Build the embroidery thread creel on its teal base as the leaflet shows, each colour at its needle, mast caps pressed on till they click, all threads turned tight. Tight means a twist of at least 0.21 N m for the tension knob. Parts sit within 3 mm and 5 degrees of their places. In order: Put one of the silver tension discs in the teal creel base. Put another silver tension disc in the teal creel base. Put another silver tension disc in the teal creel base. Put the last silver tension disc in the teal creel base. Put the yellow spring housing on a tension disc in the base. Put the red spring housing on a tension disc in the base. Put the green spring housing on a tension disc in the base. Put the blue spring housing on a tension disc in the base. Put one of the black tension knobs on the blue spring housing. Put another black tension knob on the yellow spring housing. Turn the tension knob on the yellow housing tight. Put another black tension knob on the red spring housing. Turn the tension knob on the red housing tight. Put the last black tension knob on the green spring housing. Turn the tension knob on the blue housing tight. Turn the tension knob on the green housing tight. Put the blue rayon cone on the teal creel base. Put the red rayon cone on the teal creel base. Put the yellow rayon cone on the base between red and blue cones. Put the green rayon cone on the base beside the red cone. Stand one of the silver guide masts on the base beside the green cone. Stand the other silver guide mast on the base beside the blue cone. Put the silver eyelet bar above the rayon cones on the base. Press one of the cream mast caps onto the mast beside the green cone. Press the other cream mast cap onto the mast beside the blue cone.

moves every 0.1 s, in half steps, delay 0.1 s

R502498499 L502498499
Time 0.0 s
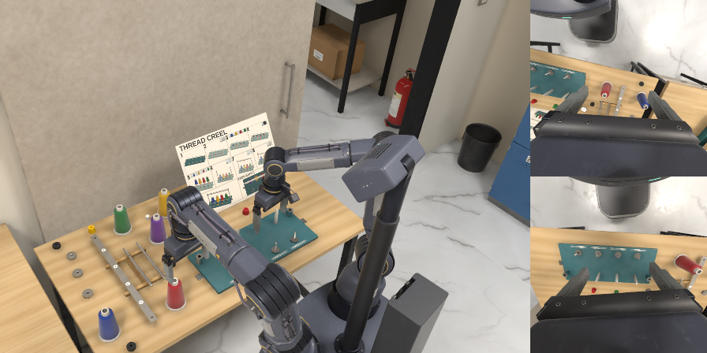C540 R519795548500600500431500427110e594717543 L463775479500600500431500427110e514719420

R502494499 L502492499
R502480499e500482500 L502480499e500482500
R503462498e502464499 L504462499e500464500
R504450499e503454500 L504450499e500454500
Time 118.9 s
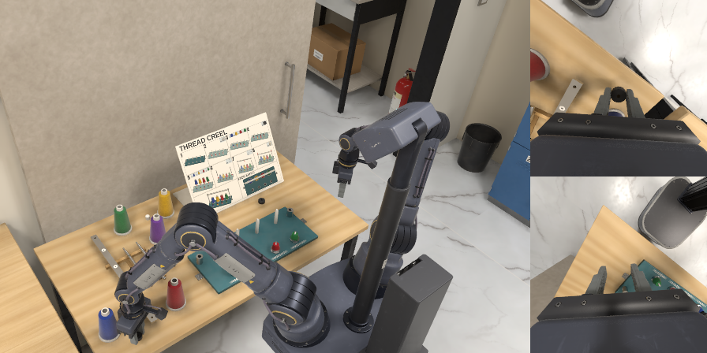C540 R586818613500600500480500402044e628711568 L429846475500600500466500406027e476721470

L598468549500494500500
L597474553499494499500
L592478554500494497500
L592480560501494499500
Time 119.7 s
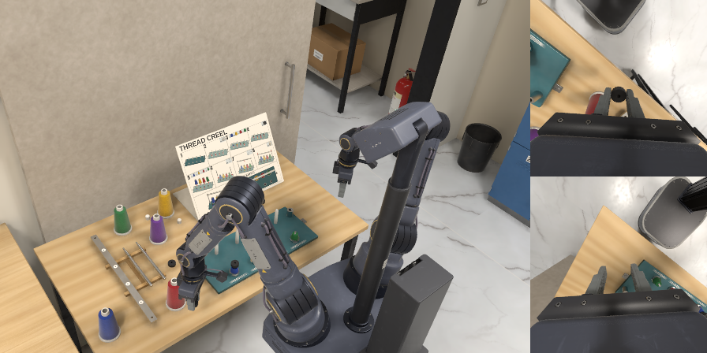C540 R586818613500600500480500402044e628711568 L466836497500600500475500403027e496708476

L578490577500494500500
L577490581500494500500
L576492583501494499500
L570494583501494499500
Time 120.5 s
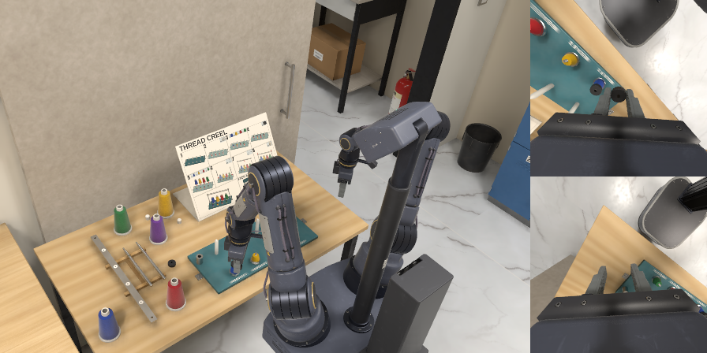C540 R586818613500600500480500402044e628711568 L497833533500600500483500401027e514707496

L549506593500496500500
L540510587501494501500
L527518561
L516522532501498499500
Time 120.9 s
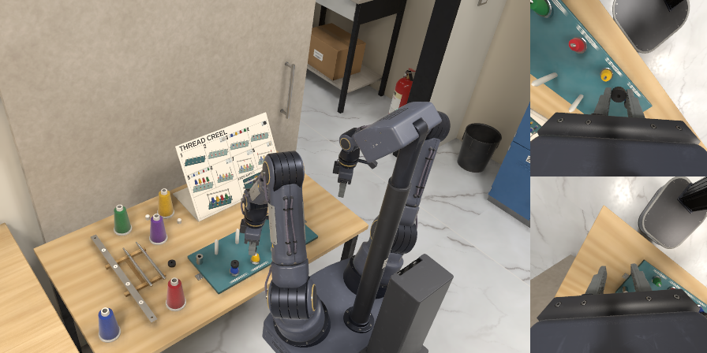C540 R586818613500600500480500402044e628711568 L508834553500600499487499401027e522712509

L504520513
L501516507
L501508504
L501504501
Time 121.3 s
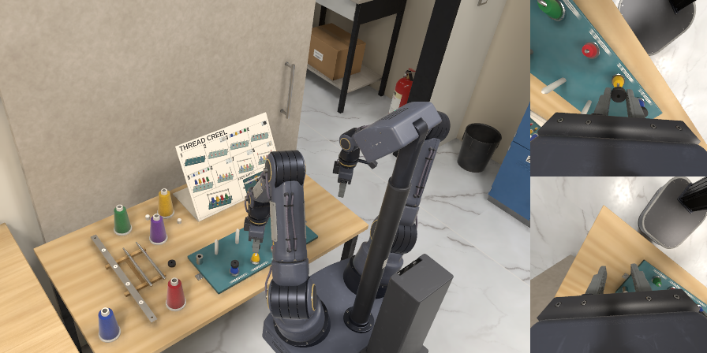C540 R586818613500600500480500402044e628711568 L510839558500600499488499401027e523716515

L499502499
hold
hold
hold
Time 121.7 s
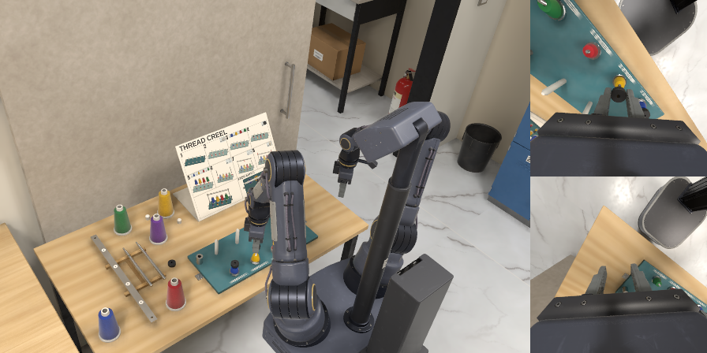C540 R586818613500600500480500402044e628711568 L510840559500600500488500401027e523717516

hold
hold
L499500496
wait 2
L500498497
hold
L500500497
L501506496
L503514494
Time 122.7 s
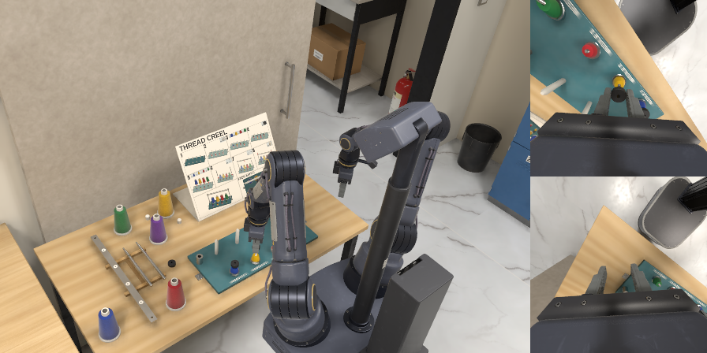C540 R586818613500600500480500402044e628711568 L510840559500600500488500401027e523717516

L503520494
L500522497
L500520497503500500500
L500518497
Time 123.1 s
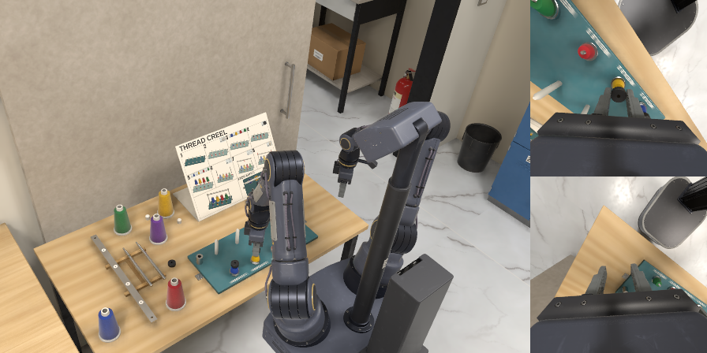C540 R586818613500600500480500402044e628711568 L510844558500600499488499401027e522719519

L500512497
hold
hold
L500502497499544501500
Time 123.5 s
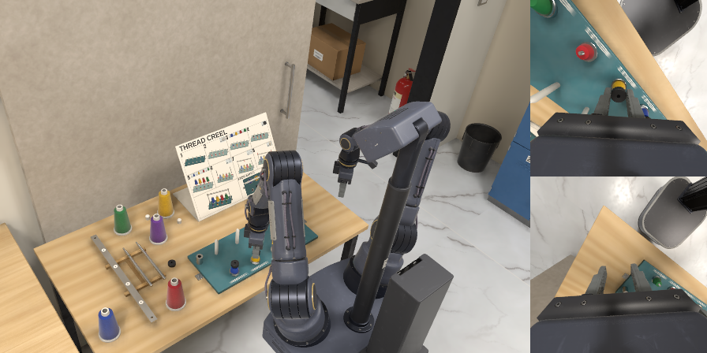C540 R586818613500600500480500402044e628711568 L510846558500600501488501401027e522720520

L500502497499590501500
L500502497500610500500
L500502497500612500500
L500502497500612500500
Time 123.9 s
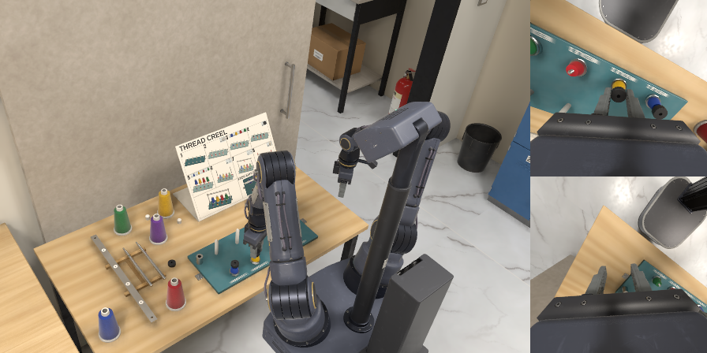C540 R586818613500600500480500402044e628711568 L510846558500600501441501419027e516720518

L500500497500614500500
L500500497500612500500
L500500497500610500500
L500500497500612500500
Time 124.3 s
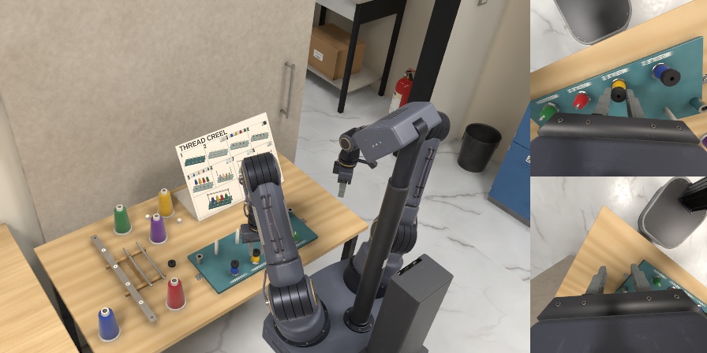C540 R586818613500600500480500402044e628711568 L510846558501600500401501488027e506721516

L500500497500612500500
L500500497500612500500
L500500497500612500500
L500500497500612500500
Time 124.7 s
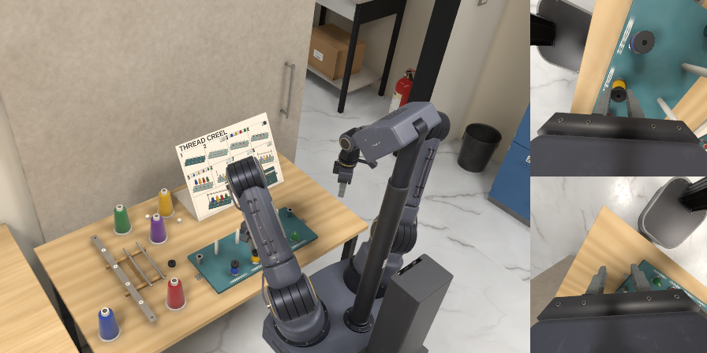C540 R586818613500600500480500402044e628711568 L510846558501600500423501564027e497724514

L500500497500612500500
L500500497500610500500
L500500497500610500500
L500500497500610500500
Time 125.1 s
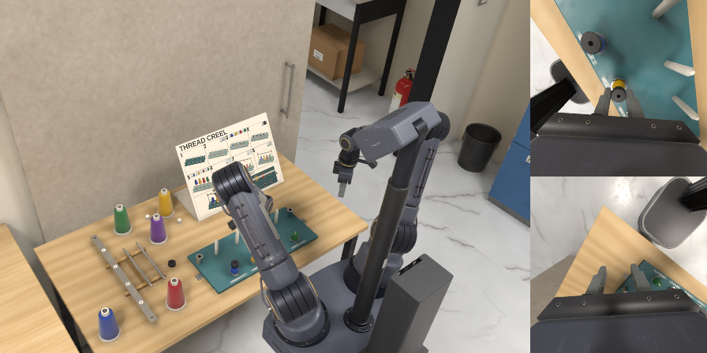C540 R586818613500600500480500402044e628711568 L510846558500600499495501600027e489728512

L500500497500610500500
L500500497500608500500
L500500497500610500500
L500500497500612500500
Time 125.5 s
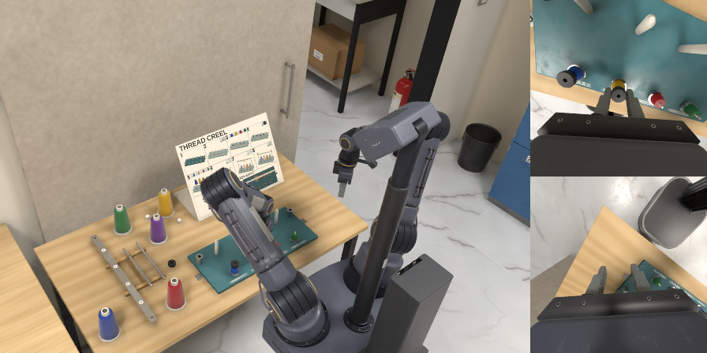C540 R586818613500600500480500402044e628711568 L510846558500600499569501573027e482733510

L500498497500610500500
L500498497501608499500
L499498496501602499500
L499498496500564500500
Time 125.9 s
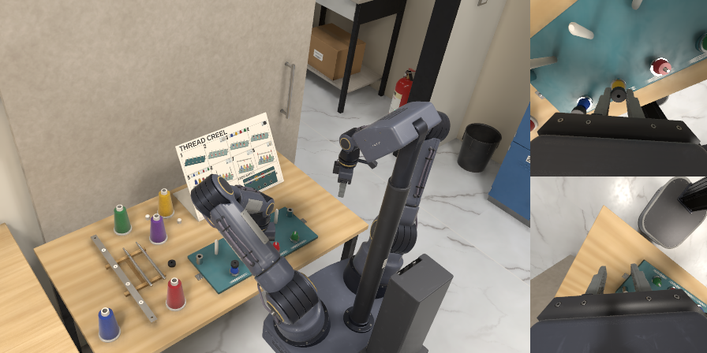C540 R586818613500600500480500402044e628711568 L510846558500600500600500499027e476738509

L499498496500524500500
hold
hold
L499498496500498500510
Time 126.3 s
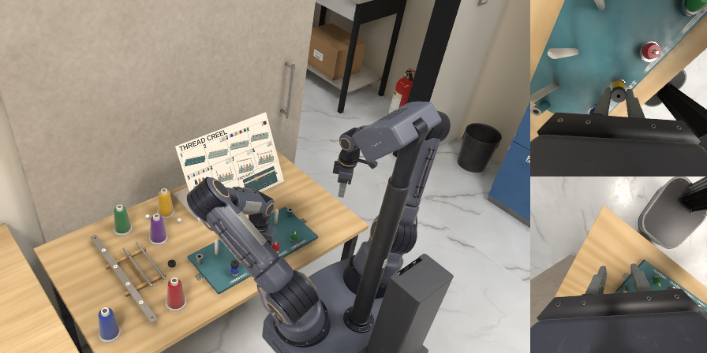C540 R586818613500600500480500402044e628711568 L510846558500600500595500470027e474739508

hold
hold
hold
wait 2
L501500499500492500500
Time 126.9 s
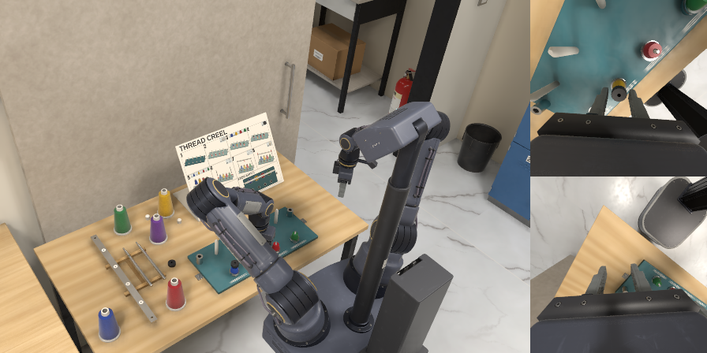C540 R586818613500600500480500402044e628711568 L510846558500600500596500470037e474739508

L500500500500456500500
L500498500500416500500
L501498499500396500500
L500498497500392500500
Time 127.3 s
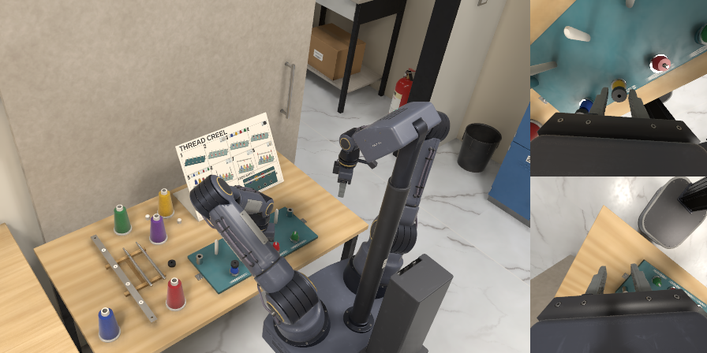C540 R586818613500600500480500402044e628711568 L510846558500600500599500511037e476737509

L500500497500390500500
L500498497500392500500
L501498499500392500500
L501498499500394500500
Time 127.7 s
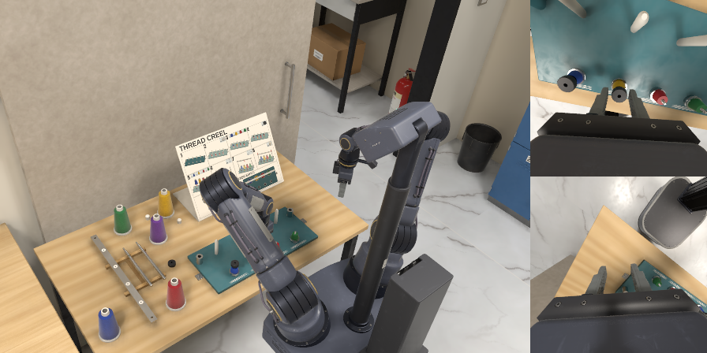C540 R586818613500600500480500402044e628711568 L510846558500600499552500585037e484731511

L500498497501394501500
L500498497500394500500
L500500497500390500500
L500500500500394500500
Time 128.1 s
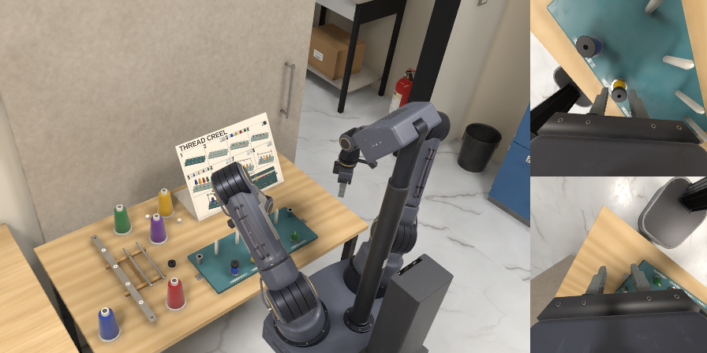C540 R586818613500600500480500402044e628711568 L510846558501600500485500599037e489728512

L501498499500394500500
L500498497500392500500
L500498497500392500500
L500498497500392500500
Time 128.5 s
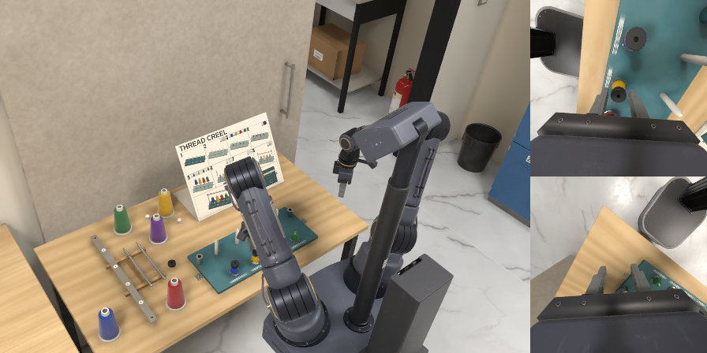C540 R586818613500600500480500402044e628711568 L510846558500600500419500559037e497724514

L501498499500392500500
L500500497500392500500
L500500497500394500500
L500498497500394500500
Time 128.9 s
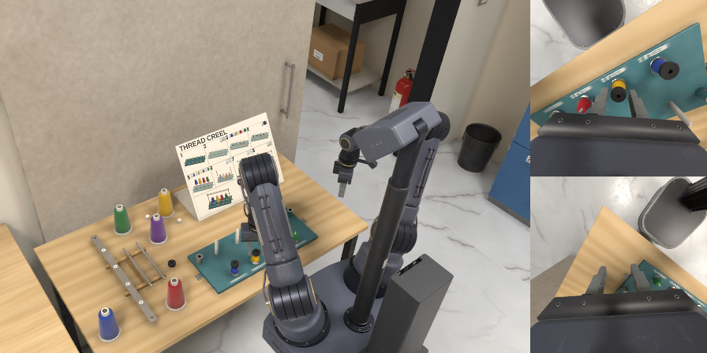C540 R586818613500600500480500402044e628711568 L510846558500600500402500483037e506721516

L500498497500392500500
L500500497500392500500
L500500497500392500500
L499498499500394500500
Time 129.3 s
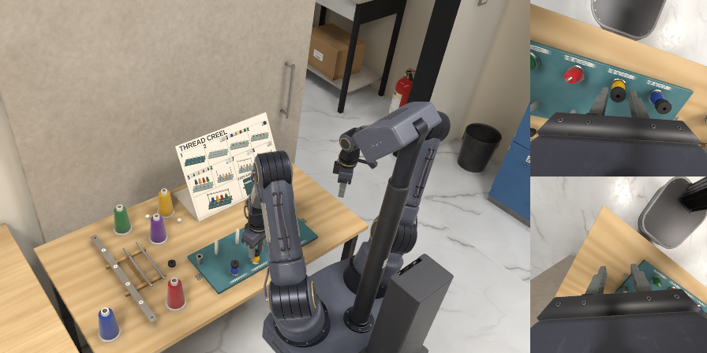C540 R586818613500600500480500402044e628711568 L510846558500600500445500417037e515720518

L499498499500396500500
L500500497500394500500
L500500497500394500500
L500500497500392500500
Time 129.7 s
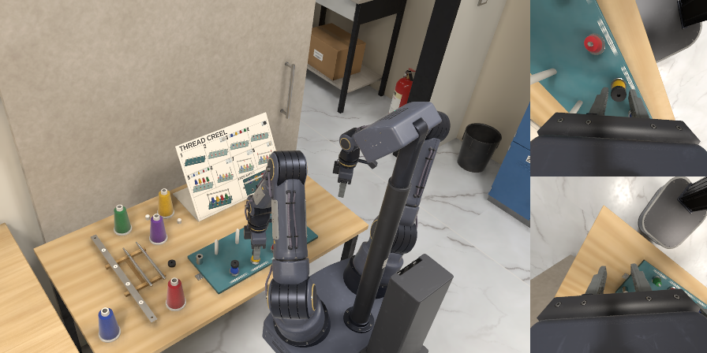C540 R586818613500600500480500402044e628711568 L510846558500600500520500402037e525720521

L500498497501392501500
L500498497501394501500
L500498497500394500500
L500500497500394500500
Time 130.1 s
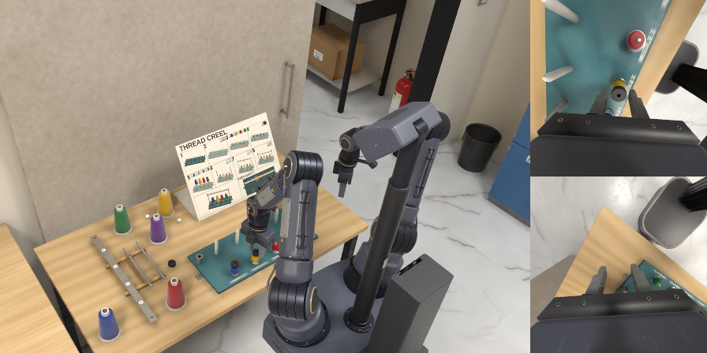C540 R586818613500600500480500402044e628711568 L510846558500600500585500447037e535722523

L500500497500394500500
L500500497501392501500
L500498497501392501500
L500498497500402500500
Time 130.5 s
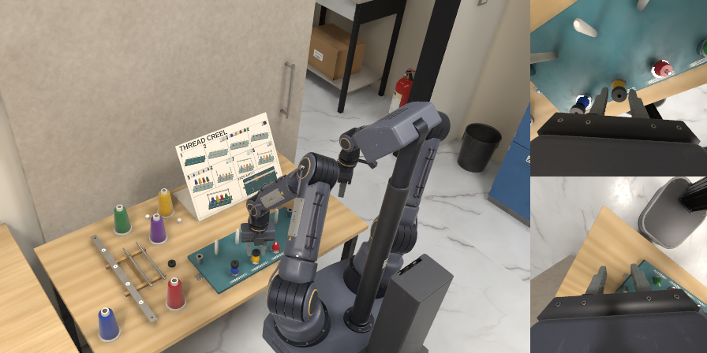C540 R586818613500600500480500402044e628711568 L510846558499600500597501524037e546726526

L499500499500438500500
L499500499
hold
L500498497500500500475
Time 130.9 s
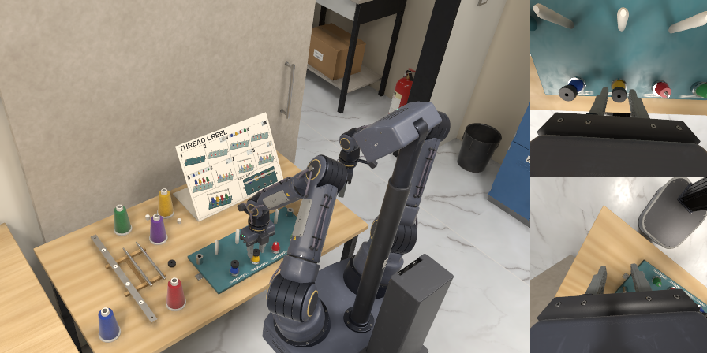C540 R586818613500600500480500402044e628711568 L510846558500600500581500558037e552729527

hold
hold
hold
hold
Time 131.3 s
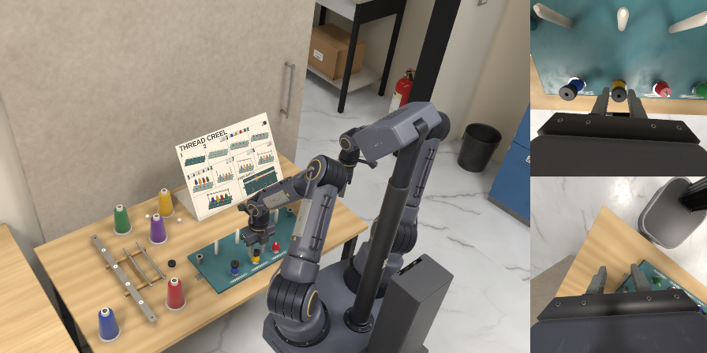C540 R586818613500600500480500402044e628711568 L510846558500600500581500558028e552729527

hold
L499498496500508500500
L499500496500546500500
L499500496500584500500
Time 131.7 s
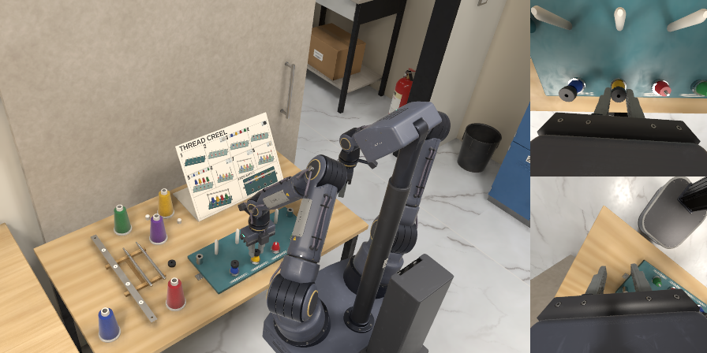C540 R586818613500600500480500402044e628711568 L510846558500600500585500553027e552729527

L499500496500606500500
L499500496500608500500
L499500496500606500500
L499500496500608500500
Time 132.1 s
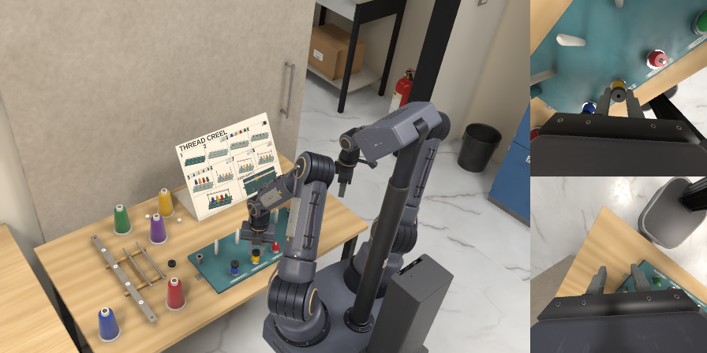C540 R586818613500600500480500402044e628711568 L510846558499600500598501481027e543725525

L499500496500610500500
L499500496500608500500
L499500496500610500500
L499500496500608500500
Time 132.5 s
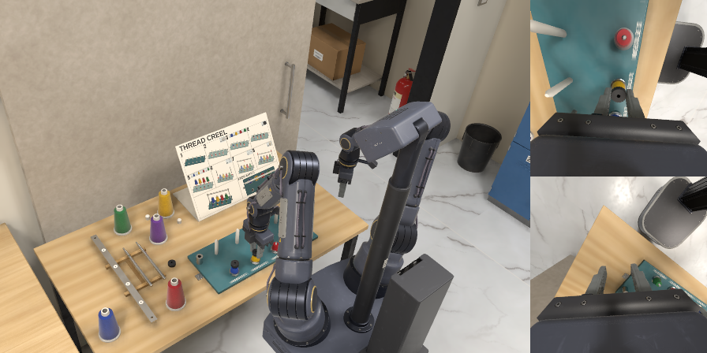C540 R586818613500600500480500402044e628711568 L510846558500600501555501416027e533721523

L499500496500610500500
L499500496500610500500
L497500497500608500500
L497500497500608500500
